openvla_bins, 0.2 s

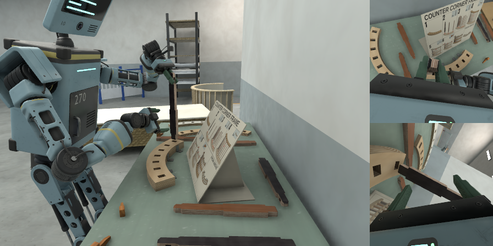R -114 -14 1188, 55 -2 84, -44 -86 26, 100. L -54 -205 1166, 55 81 -18, -59 23 -77, 18. Base. Camera 471, -2 -96 -27

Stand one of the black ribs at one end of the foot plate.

131 136 132 145 125 135 232 128 128 128 128 128 128 1 128 128 128
